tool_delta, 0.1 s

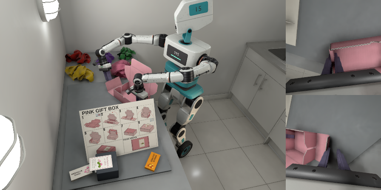R -208 1013 1378, 31 88 -36, -62 47 63, 28. L 35 1018 1118, 8 99 8, -70 0 71, 9. Base. Camera 1932, 4 63 78, 100 -6 0

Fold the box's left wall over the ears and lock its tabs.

R504469487502498502502 L500499517500499501497 B500500499
